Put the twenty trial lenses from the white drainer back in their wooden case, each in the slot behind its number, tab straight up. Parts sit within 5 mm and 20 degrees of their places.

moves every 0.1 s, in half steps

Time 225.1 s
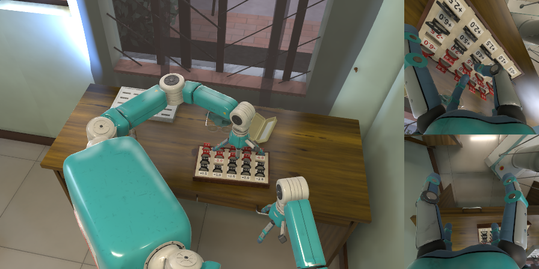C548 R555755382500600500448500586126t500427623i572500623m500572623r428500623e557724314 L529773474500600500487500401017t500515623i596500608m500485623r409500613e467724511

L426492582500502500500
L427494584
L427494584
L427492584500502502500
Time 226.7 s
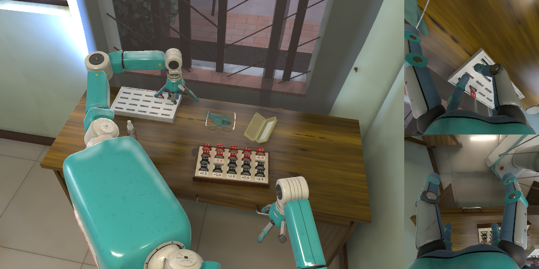C548 R555755382500600500448500586126t500427623i572500623m500572623r428500623e557724314 L466770548500600500481500402017t500515623i596500608m500485623r409500613e395716533

L430498582500502500500
L435498574
L441498567
L451500556
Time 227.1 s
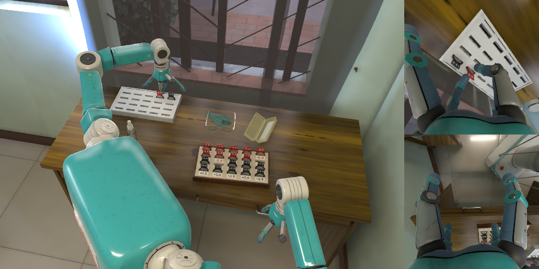C548 R555755382500600500448500586126t500427623i572500623m500572623r428500623e557724314 L452770565500600500481500402017t500515623i596500608m500485623r409500613e388714531

L461504544
L476508528
L485512514
L495508505
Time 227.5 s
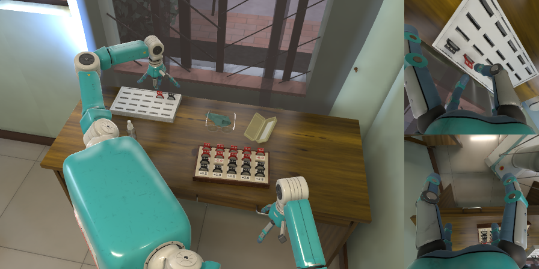C548 R555755382500600500448500586126t500427623i572500623m500572623r428500623e557724314 L446772572500600500481500402017t500515623i596500608m500485623r409500613e387714530

L498502500
hold
hold
hold
L501504506
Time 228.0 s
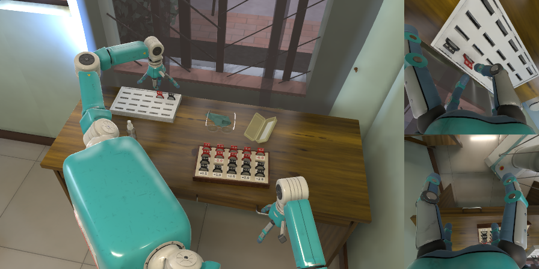C548 R555755382500600500448500586126t500427623i572500623m500572623r428500623e557724314 L446773572500600500481500402017t500515623i596500608m500485623r409500613e387714531

L503510512e511502504
L501520512500502500500
L500526510t500496500m500504500r495500496
L499532506t500495500m500505500
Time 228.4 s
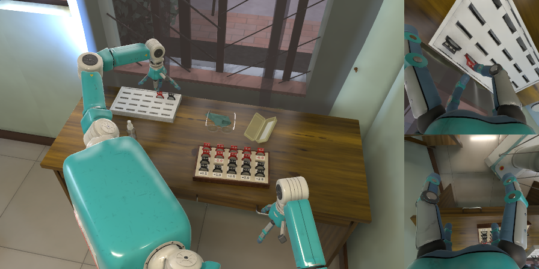C548 R555755382500600500448500586126t500427623i572500623m500572623r428500623e557724314 L447778575500600500480500402014t500513623i596500608m500486623r407500612e389716531

L500534502t500495500m500505500
L500526498t500495500m500505500
L498516498t500495500m500505500
Lt500495500m500506500
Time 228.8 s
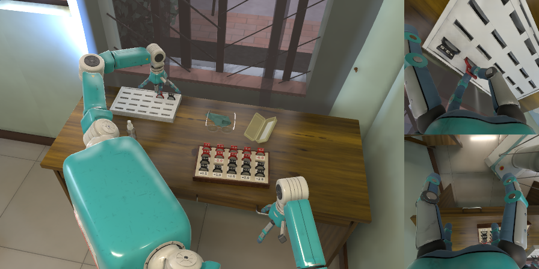C548 R555755382500600500448500586126t500427623i572500623m500572623r428500623e557724314 L447784575500600500480500402002t500507623i596500608m500491624r404500609e389718532

Lt500495500m500506500
Lt500498498m500505497
Lt500495496i498500502m500510494r502500502
Lt500493495i496500504m500511492r505500505
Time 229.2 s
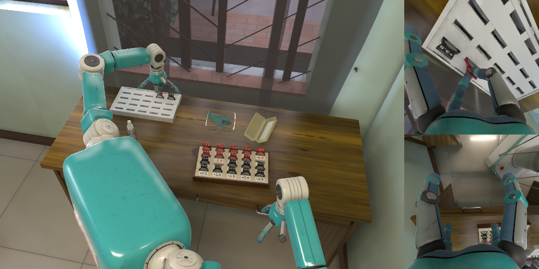C548 R555755382500600500448500586126t500427623i572500623m500572623r428500623e557724314 L447784575500600500480500402000t500507623i595500609m500493623r405500610e389718532

L500492498t500491496i495500504m500511494r507500506
L500480498t500492496i495500504m500510494
L500462500i495500504r505500504
L500448498i495500504m500511494r505500504
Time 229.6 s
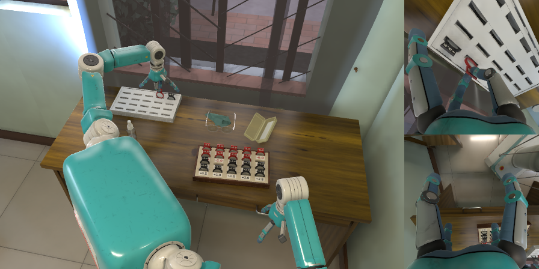C548 R555755382500600500448500586126t500427623i572500623m500572623r428500623e557724314 L447779575500600500480500402000t500506623i590500614m500493623r412500615e389717532

L506436492i494500504
L515432486
L529438475i494500504
L542450460i494500503
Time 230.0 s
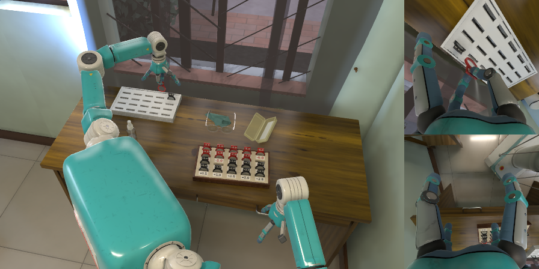C548 R555755382500600500448500586126t500427623i572500623m500572623r428500623e557724314 L451766571500600500480500402000t500506623i583500618m500493623r414500617e390714531

L559462445500498500500
L572472436
L579480431i496500502
L578486429500498500500e551502509
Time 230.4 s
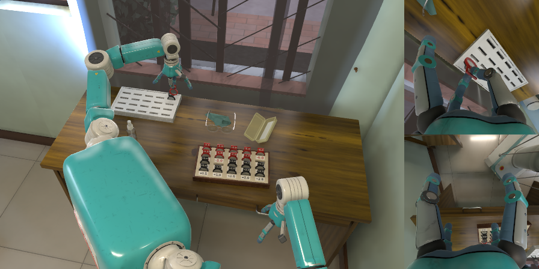C548 R555755382500600500448500586126t500427623i572500623m500572623r428500623e557724314 L467761557500600500481500402000t500506623i578500621m500493623r415500617e397715533

L580490426
L580492426
L578494429500498500500
L578496429
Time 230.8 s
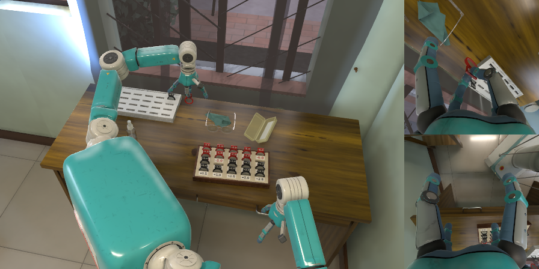C548 R555755382500600500448500586126t500427623i572500623m500572623r428500623e557724314 L485760541500600500482500402000t500506623i576500622m500493623r415500617e411716535

L580496428
L580498428500498498500
L578498429
L578498429500498500500
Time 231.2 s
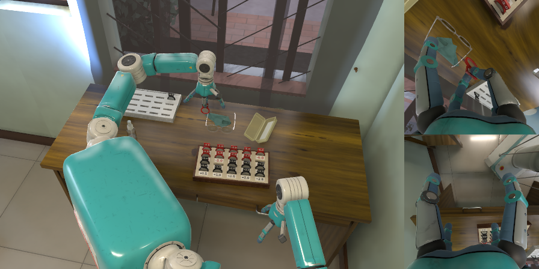C548 R555755382500600500448500586126t500427623i572500623m500572623r428500623e557724314 L502760525500600500483500401000t500506623i576500622m500493623r415500617e429718533

L578496429500498500500e586498474
L580498428e585494468
L578498429502498498500e585498460
L578500427
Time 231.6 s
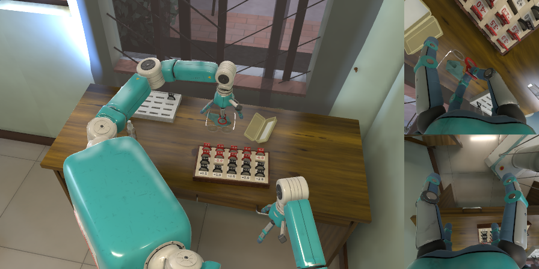C548 R555755382500600500448500586126t500427623i572500623m500572623r428500623e557724314 L520760510500600500485500401000t500506623i576500622m500493623r415500617e447718525

L580500426500498498500
L578504429
L580504428500498500500
L578506429
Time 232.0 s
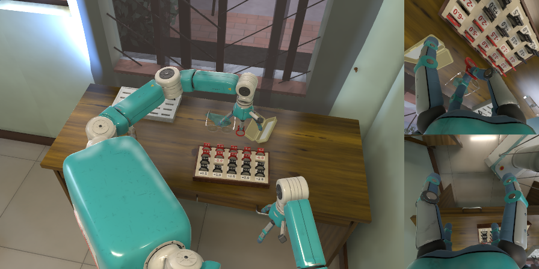C548 R555755382500600500448500586126t500427623i572500623m500572623r428500623e557724314 L535761496500600500486500401000t500506623i576500622m500493623r415500617e465718512

L574510430
L571516435
L563522445502498498500
L549526456
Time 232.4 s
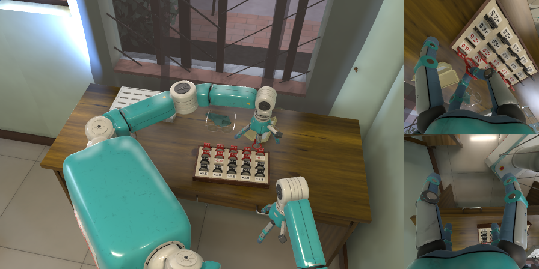C548 R555755382500600500448500586126t500427623i572500623m500572623r428500623e557724314 L552766481500600500487500401000t500506623i576500622m500493623r415500617e480719493

L532536470
L519540483
L507536494
L500528498
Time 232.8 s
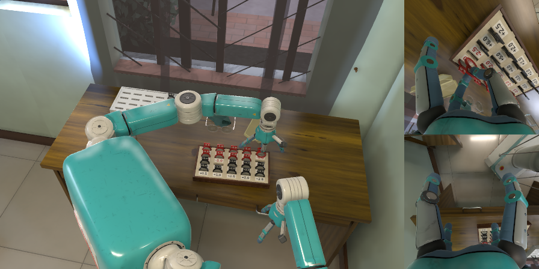C548 R555755382500600500448500586126t500427623i572500623m500572623r428500623e557724314 L556774478500600500487500401000t500506623i576500622m500493623r415500617e484724485

L498514498
L500502498
hold
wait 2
L498498498
